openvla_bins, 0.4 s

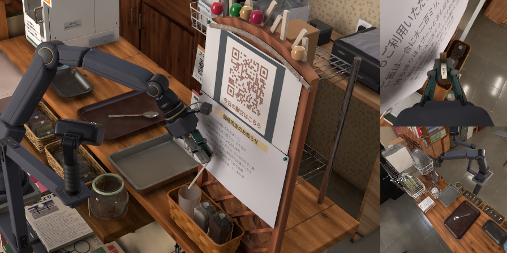R 41 77 1555, 55 80 25, -40 51 -76, 12. Camera 1224, 6 -81 -58

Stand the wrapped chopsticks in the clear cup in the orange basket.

126 133 133 126 130 125 0
